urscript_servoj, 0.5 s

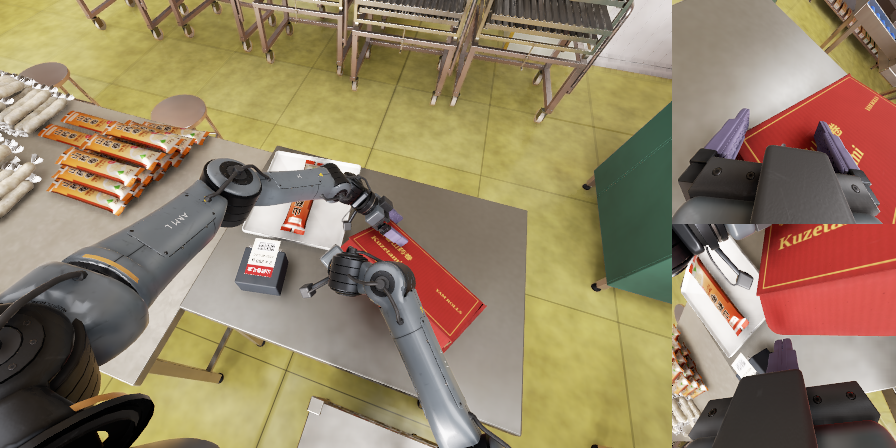R joints 42 -11 -65 71 -53 -57 130, 429 246 966, 27 39 -88, -3 -91 -41, 0. L joints 63 31 -103 43 -13 39 83, 655 206 897, 32 -72 -61, -71 -61 35, 94. Torso joints 553. Base. Head 43 60. Camera 209 46 1670, 37 35 -86, 68 -73 0
servoj([0.7282, -0.1877, -1.1326, 1.2434, -0.9314, -0.9888, 2.2628]) # right
rq_move(255) # right
servoj([1.0935, 0.5420, -1.8063, 0.7592, -0.2267, 0.6875, 1.4413]) # left
rq_move(0) # left
set_torso([0.553])
set_base([0.000, 0.000, 0.0000])
set_head([0.7499, 1.0392])

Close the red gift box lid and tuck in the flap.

servoj([0.7655, -0.1976, -1.1596, 1.0826, -0.8099, -0.8702, 2.1344]) # right
rq_move(241) # right
servoj([1.0961, 0.5424, -1.8132, 0.7651, -0.2265, 0.6844, 1.4293]) # left
set_base([0.000, 0.000, 0.0001])
